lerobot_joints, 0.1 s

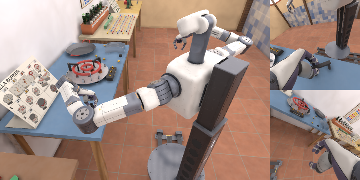R joints 96 99 -78 121 97 -69 3, 420 -410 219, 0 0 -100, 94 34 0, 34, tips 15 22 124, 24 71 125, 6 71 125, -10 40 66, -22 40 60. L joints 58 65 -57 79 116 -102 -74, 446 390 71, -31 3 -95, 9 100 0, 6, tips 15 -35 125, 25 -56 126, 7 -57 125, -10 -40 59, -21 -40 53. Torso joints 623. Base. Camera -308 699 819, 59 -51 -63, -66 -75 -1
{"right_j1.pos": 96.4, "right_j2.pos": 98.8, "right_j3.pos": -78.4, "right_j4.pos": 121.1, "right_j5.pos": 96.6, "right_j6.pos": -68.8, "right_j7.pos": 3.3, "right_grip.pos": 36, "right_thumb_x.pos": 15.0, "right_thumb_y.pos": 21.8, "right_thumb_z.pos": 124.0, "right_index_x.pos": 23.8, "right_index_y.pos": 71.2, "right_index_z.pos": 125.3, "right_middle_x.pos": 6.1, "right_middle_y.pos": 71.3, "right_middle_z.pos": 125.4, "right_ring_x.pos": -9.7, "right_ring_y.pos": 40.4, "right_ring_z.pos": 65.6, "right_little_x.pos": -21.6, "right_little_y.pos": 39.5, "right_little_z.pos": 59.7, "left_j1.pos": 58.2, "left_j2.pos": 65.0, "left_j3.pos": -56.8, "left_j4.pos": 79.3, "left_j5.pos": 116.2, "left_j6.pos": -102.1, "left_j7.pos": -73.8, "left_grip.pos": 7, "left_thumb_x.pos": 14.5, "left_thumb_y.pos": -35.1, "left_thumb_z.pos": 124.6, "left_index_x.pos": 24.6, "left_index_y.pos": -55.7, "left_index_z.pos": 125.8, "left_middle_x.pos": 6.6, "left_middle_y.pos": -57.3, "left_middle_z.pos": 125.4, "left_ring_x.pos": -9.5, "left_ring_y.pos": -39.8, "left_ring_z.pos": 58.9, "left_little_x.pos": -21.2, "left_little_y.pos": -39.7, "left_little_z.pos": 53.4, "t1.pos": 622.8, "forward.pos": 0.0, "left.pos": 0.0, "turn_left.pos": 0.0}

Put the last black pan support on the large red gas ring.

{"right_j1.pos": 96.5, "right_j2.pos": 98.9, "right_j3.pos": -78.3, "right_j4.pos": 121.0, "right_j5.pos": 96.7, "right_j6.pos": -68.8, "right_j7.pos": 3.2, "right_grip.pos": 36, "right_thumb_x.pos": 14.9, "right_thumb_y.pos": 22.0, "right_thumb_z.pos": 124.5, "right_index_x.pos": 23.6, "right_index_y.pos": 71.8, "right_index_z.pos": 125.5, "right_middle_x.pos": 6.1, "right_middle_y.pos": 72.1, "right_middle_z.pos": 125.4, "right_ring_x.pos": -9.7, "right_ring_y.pos": 40.4, "right_ring_z.pos": 65.7, "right_little_x.pos": -21.6, "right_little_y.pos": 39.6, "right_little_z.pos": 59.5, "left_j1.pos": 61.9, "left_j2.pos": 65.6, "left_j3.pos": -58.0, "left_j4.pos": 79.5, "left_j5.pos": 118.2, "left_j6.pos": -101.2, "left_j7.pos": -68.6, "left_grip.pos": 0, "left_thumb_x.pos": 17.2, "left_thumb_y.pos": -60.4, "left_thumb_z.pos": 114.6, "left_index_x.pos": 21.3, "left_index_y.pos": -42.7, "left_index_z.pos": 120.5, "left_middle_x.pos": 5.6, "left_middle_y.pos": -46.1, "left_middle_z.pos": 119.9, "left_ring_x.pos": -9.6, "left_ring_y.pos": -40.8, "left_ring_z.pos": 57.4, "left_little_x.pos": -20.8, "left_little_y.pos": -40.0, "left_little_z.pos": 52.4, "t1.pos": 622.3, "forward.pos": 0.2, "left.pos": -0.1, "turn_left.pos": 0.0}
